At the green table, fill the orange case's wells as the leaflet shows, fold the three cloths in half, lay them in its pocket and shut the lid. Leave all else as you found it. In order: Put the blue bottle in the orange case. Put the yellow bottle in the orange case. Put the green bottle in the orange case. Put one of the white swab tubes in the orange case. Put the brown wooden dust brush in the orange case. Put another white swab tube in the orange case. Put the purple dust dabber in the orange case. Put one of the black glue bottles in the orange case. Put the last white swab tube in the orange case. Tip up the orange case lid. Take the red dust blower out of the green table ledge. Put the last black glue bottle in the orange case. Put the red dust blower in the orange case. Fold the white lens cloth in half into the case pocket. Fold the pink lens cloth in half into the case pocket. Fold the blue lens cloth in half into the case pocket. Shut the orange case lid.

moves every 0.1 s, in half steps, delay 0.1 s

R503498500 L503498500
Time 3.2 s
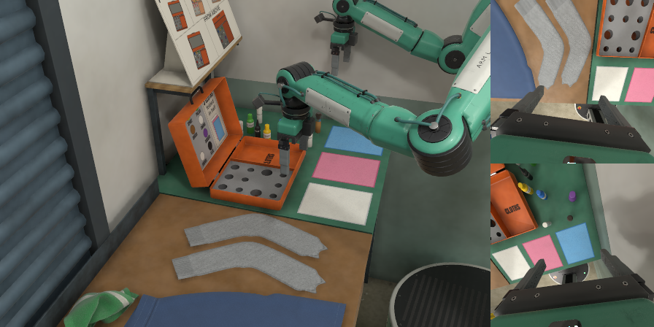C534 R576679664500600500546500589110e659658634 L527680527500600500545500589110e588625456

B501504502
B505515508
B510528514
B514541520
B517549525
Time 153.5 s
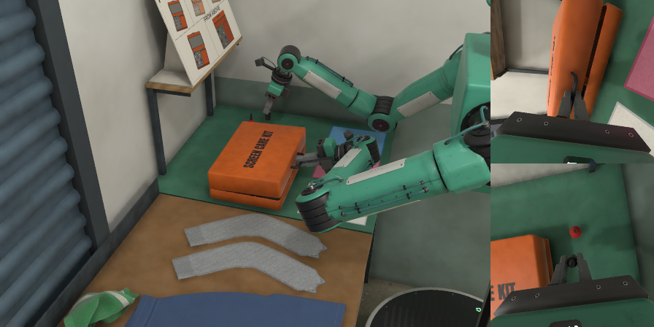C534 R515720667466593511531500595019e614714644 L535727596411534530533594490008e542695498

hold
hold
hold
R500496497
R499496496
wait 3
L500484497497500500500
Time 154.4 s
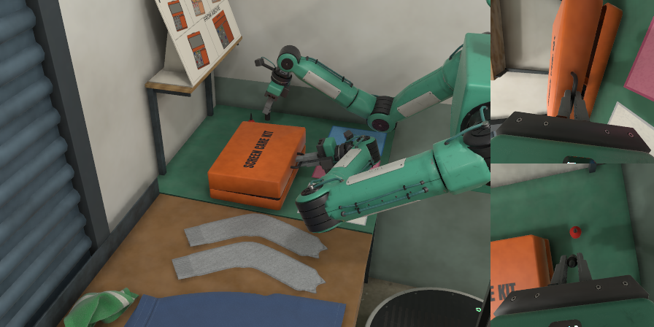C534 R514720667466593511531500595019e613713644 L535727596411534530533594490008e542695498

L496468498496500498500
L490450501496500498500
L484436503497500497500
L478434505496500495500
L474436506496502495500e480460501
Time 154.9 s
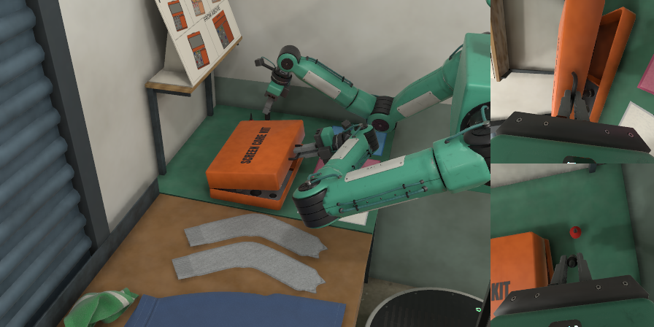C534 R514720667466593511531500595019e613713644 L533717597412537529536593488008e540691498

L470436507498502494500e480458501
L466438510498500494500e481458503
L462442511496500495500e484462503
L461444512496502495500
L456448513497502497500
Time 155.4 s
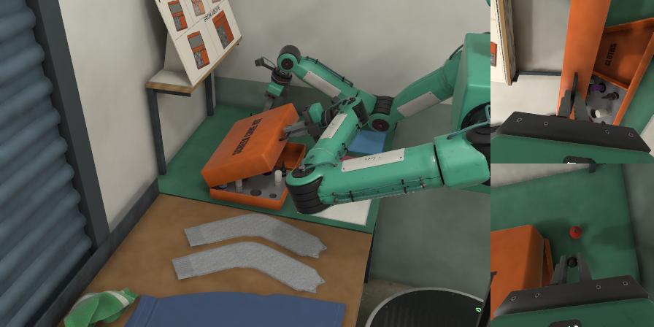C534 R514720667466593511531500595019e613713644 L525701600414544528541590486008e535681499

L452450514
L450454516
L448456515501500504500
L446460517
L445464518501500504500
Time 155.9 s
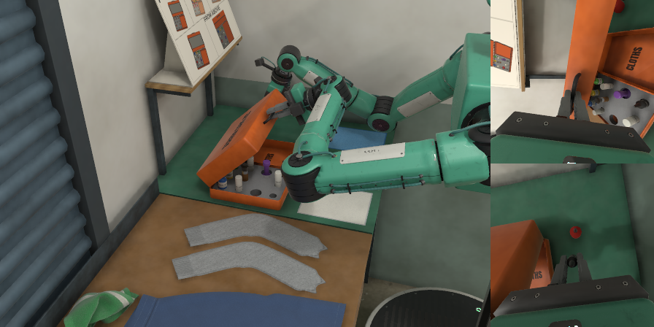C534 R514720667466593511531500595019e613713644 L512687604415545528542589485008e532673500

L443468519502500506500e494472505
R502498499 L442472518501500507500
L439474520500500506500
L439478520501500504500
L439482520502500506500
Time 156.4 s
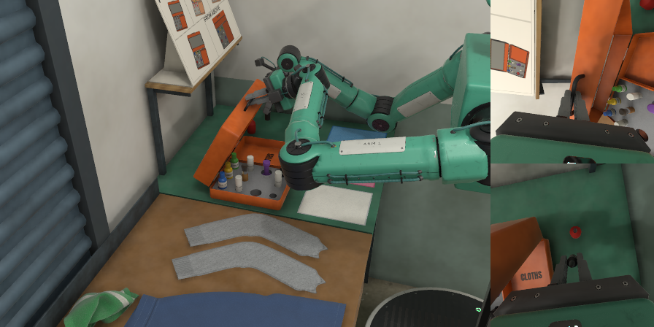C534 R514720667466593511531500595019e613714644 L496678609413541528539591486008e531666502

L439486520
L439490520501500504500
L439494520502500506500
L436498520502500506500e507490523
L439502520501500504500e509492526
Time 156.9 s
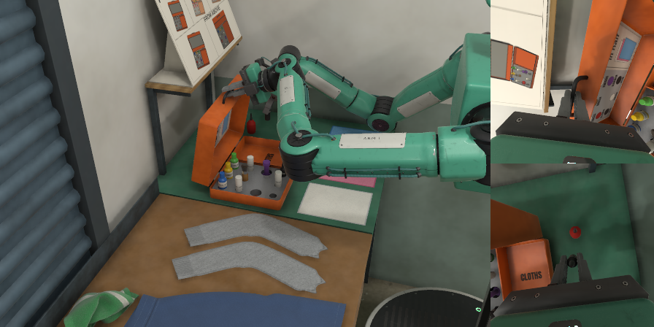C534 R514720667466593511531500595019e613714644 L479675615412537529535593488008e532663507

L452504514501500504500e508494522
L466504510
L472504508501500502500
L475504508501500502500
L477504507501500504500
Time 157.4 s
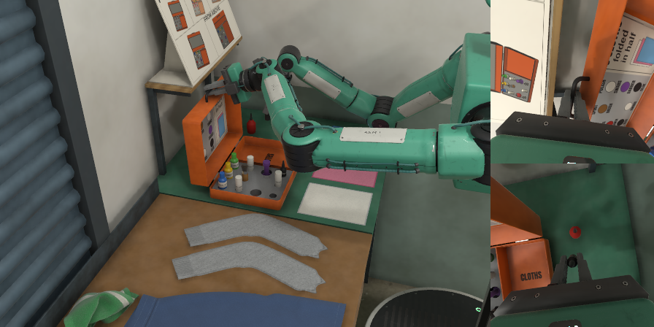C534 R514720667466593511531500595019e613714644 L466675620411534530532594488008e533660512

L477506507
L477506507
L477506507501500502500
L477506507
L478506505501500502500
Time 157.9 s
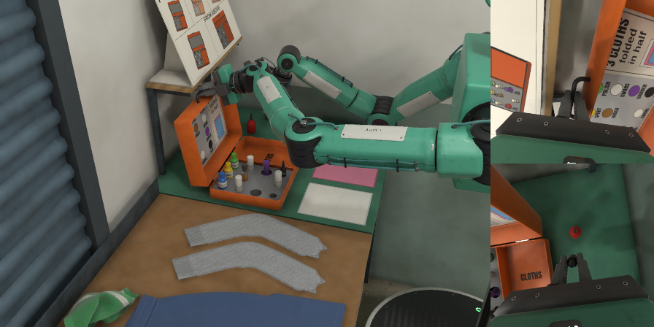C534 R514720667466593511531500595019e613714644 L458677622410532530530595489008e535661516

L488504502
hold
hold
L502498496501500502510
L500500497501500502506
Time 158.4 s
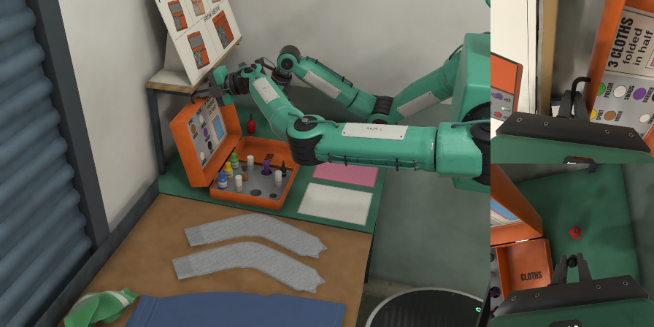C534 R514720667466593511531500595019e613714644 L455679623410531530530595489008e536661519

hold
L503498497
L512492493
L522490489
L525490487
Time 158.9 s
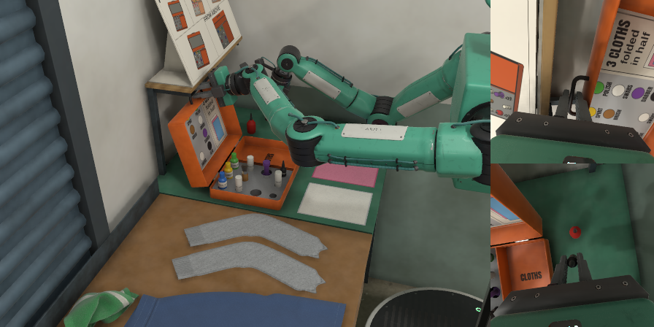C534 R514720667466593511531500595019e613714644 L456678623410531530529595490014e536661518

L527490488
L531488484500500500503
L540488479500500500507
L553490466500500497500e485500463
L558492451500500494500
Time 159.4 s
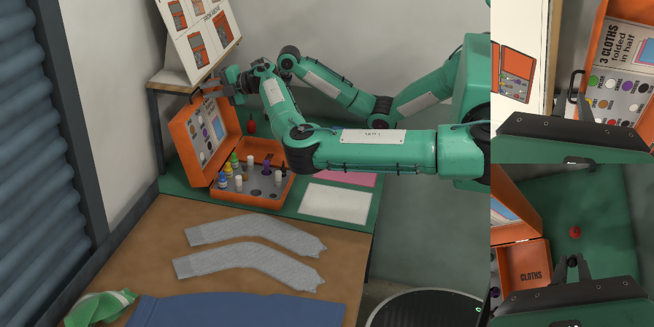C534 R514720667466593511531501595019e613714644 L465676619410531530529595490021e534662512

L551498436498502488500
L541508424499502483505
L534512419497502481500
L531516416498504478503
L531516416498504478500
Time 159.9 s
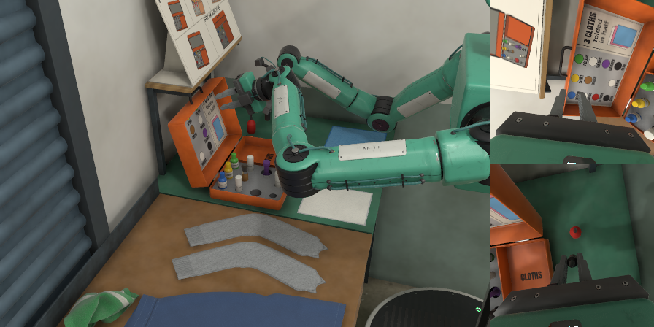C534 R514720667466593511531500595019e613714644 L478677601415543532541590488029e529664493

L533516415498502478503e493504420
L533516415498502478500
L531516416498504478500
L531516416498504478500
L533516415498502478505
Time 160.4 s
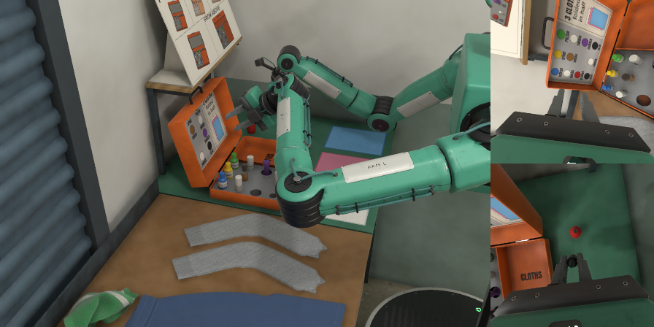C534 R514720667466593511531500595019e613714644 L487682578427559534558580485032e528666470

L533514415498502478500
L534516416498504478503
L534516416498504478500
L536518418498502478500
L538522421498504476500
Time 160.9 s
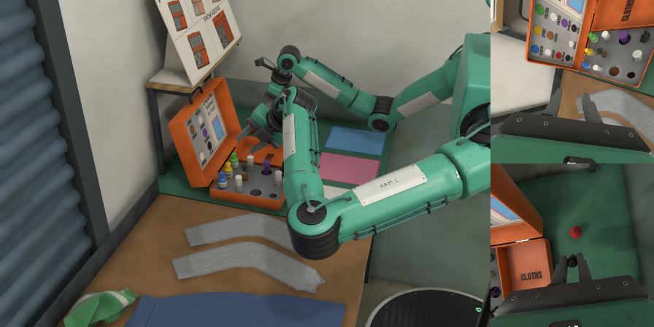C534 R514720666466593511531500595019e613714644 L497686555441573535572567482040e532668448

L542528423497504471500
L545528426497504469500e529494432
L547532429497506469503e531494435
L547530429497506469500e534496438
L547532429497504469503e537496438
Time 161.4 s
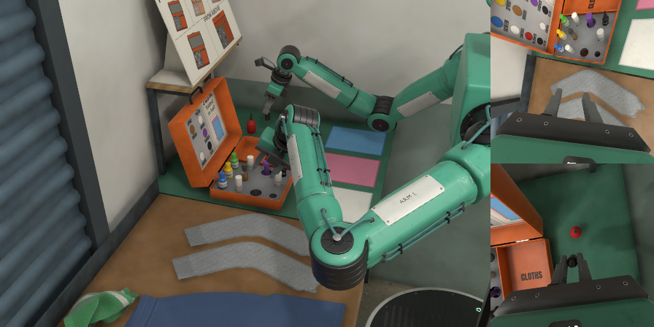C534 R514720666466593511531500595019e613713644 L509695535464586535586545477043e540667428

L549530430497504469500
L549530430497506469500
L549530428496506470500
L549528430496504470500
L544524437497504471503
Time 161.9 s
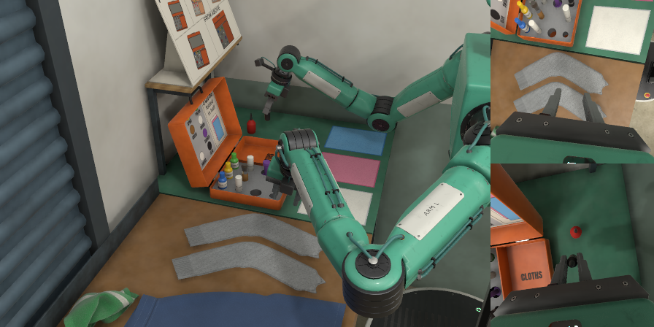C534 R514720666466593511531500595019e613713644 L522704516492594534594518472043e552665411

L537522445498504476500
L528516458499502483500
L521510472498502488500
L511504488498502494500
hold
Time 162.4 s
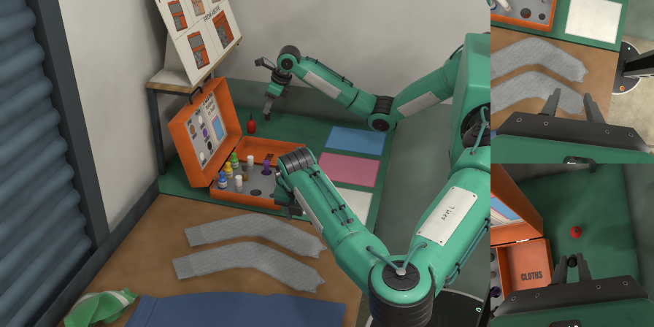C534 R514720666466593511531500595019e613713644 L530709504510594533595501469046e561663401

hold
L503498500500500500500
hold
hold
R503500500e500496497 Le497494503
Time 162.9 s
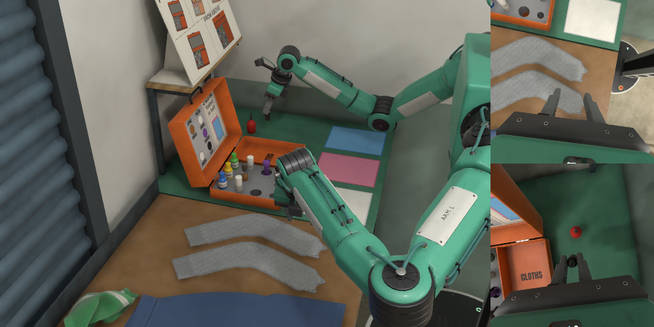C534 R514720666466593511531500595019e613713644 L530709504510594533595500469046e561663401

Re502490496 L503500500e498488501
Re505486496 Le500486503
Re505484496 Le500486503
Re506480495 Le500484503
Re508476494 Le500480503
